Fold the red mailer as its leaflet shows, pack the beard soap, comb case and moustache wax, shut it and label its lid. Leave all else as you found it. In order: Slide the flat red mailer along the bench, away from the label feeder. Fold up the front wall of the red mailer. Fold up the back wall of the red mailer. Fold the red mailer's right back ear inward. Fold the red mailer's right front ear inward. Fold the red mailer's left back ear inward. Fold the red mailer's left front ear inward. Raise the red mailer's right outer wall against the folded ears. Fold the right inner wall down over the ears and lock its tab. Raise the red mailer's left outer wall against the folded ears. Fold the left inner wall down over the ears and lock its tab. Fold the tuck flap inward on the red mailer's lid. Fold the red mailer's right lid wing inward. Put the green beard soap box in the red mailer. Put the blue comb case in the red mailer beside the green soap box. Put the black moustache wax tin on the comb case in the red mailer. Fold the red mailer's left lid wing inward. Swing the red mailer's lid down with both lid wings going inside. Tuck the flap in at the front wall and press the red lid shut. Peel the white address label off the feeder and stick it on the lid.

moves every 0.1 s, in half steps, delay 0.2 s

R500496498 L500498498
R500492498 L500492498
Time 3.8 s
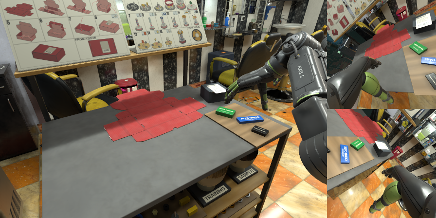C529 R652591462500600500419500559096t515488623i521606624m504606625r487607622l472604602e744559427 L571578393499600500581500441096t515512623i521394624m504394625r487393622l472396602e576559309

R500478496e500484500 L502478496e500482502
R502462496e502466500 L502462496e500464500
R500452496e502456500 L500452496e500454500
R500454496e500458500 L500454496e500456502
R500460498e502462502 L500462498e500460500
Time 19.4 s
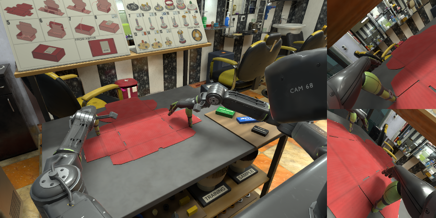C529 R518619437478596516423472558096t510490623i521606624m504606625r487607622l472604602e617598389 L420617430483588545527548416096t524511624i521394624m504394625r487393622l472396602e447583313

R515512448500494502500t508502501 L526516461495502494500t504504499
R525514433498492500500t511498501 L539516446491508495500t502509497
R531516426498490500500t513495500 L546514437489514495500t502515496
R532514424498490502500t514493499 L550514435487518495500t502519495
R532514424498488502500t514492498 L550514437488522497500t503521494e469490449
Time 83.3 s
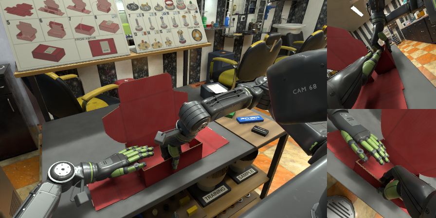C529 R506616363509598485439518577000t515539624i521553624m504551623r487549621l472551610e584566389 L474627358550584520433552448028t555395573i527357597m505346602r483355597l459376583e429601265

R507438491513496507500t500491500i500511500m500509500r500516499l500513500 Lt501503503l500503504
R516414498509492505500i500512500m500512501r500513500l500510500 Lt501503504l500504505
R538420518502482504500i499507500m500508501l501507500
R562440538500472502500i499501500m500504501l500504500 Lt500502503l500504505
R579462548500464500500
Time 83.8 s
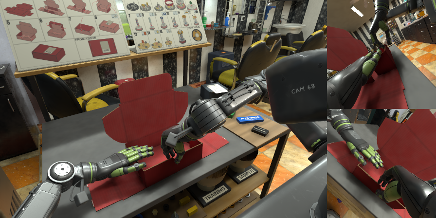C529 R507604361498600502434497575018t515530624i522565625m504562624r487563621l472564610e587559388 L474627358550584520433552448029t555396574i527357597m505346602r483355597l460376584e429601265

R584478554500462500500e634530496 Ll500504505
R584482556500460500500 Lt502502502
R584482556500458502500 Lt503502502
R580486558498458504500
R573494561498456504500
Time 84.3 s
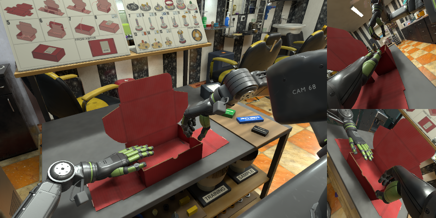C529 R525594373497600502415496553023t515528624i521566625m504566625r487565621l472568610e620564388 L474627358550584520432552448030t555396575i527357597m505346602r483355597l460376585e429601265

R560500560501456508500 Lt500501502l501505505
R552504559501456510500
R550506559499456512500
R546506558499456512500 Ll500502502
R546508558501456512500e508516495
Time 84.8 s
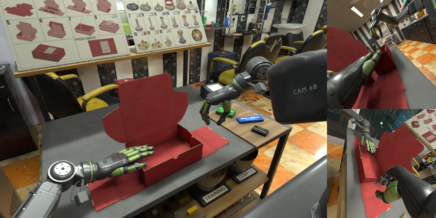C529 R545592391490600499401490512023t515528624i521566625m504566625r487565621l472568610e643575381 L475627358550584520432552448030t556396575i527357597m505346602r483355597l460379587e429601265

R546508558501454512500e494508503 Lt501501501
R546508558499454512500 Ll500502502
R544514556499456514500
R536532555499460514500 Ll500502502
R525554550497468514500 Ll500502503
